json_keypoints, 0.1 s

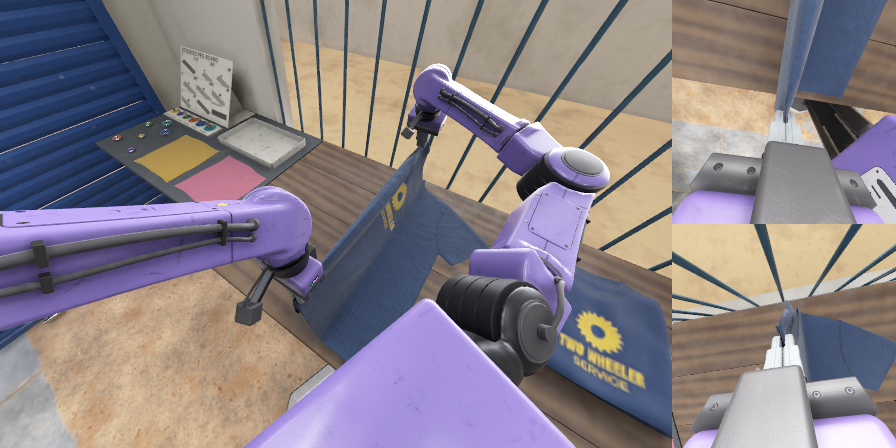R 496 -654 221, 13 -38 -91, -94 -34 1, 6. L 283 -82 218, -4 -1 -100, -94 -35 4, 4. Base. Head -35 52. Camera 112 -44 637, 50 -35 -79, -57 -82 0
{"right": {"points": [479.5, -608.2, 330.4, 507.7, -649.5, 220.6, 483.7, -658.3, 220.7]}, "left": {"points": [288.6, -80.7, 337.6, 272.1, -86.2, 218.3, 294.8, -77.8, 217.2]}, "base": [0.0, 0.0, 0.000], "head": [-0.611, 0.907]}

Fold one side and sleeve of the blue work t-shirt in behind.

{"right": {"points": [494.6, -601.9, 309.9, 521.9, -643.9, 200.3, 500.4, -651.9, 200.3]}, "left": {"points": [307.1, -72.6, 316.3, 289.9, -79.3, 197.3, 308.6, -72.4, 195.9]}}
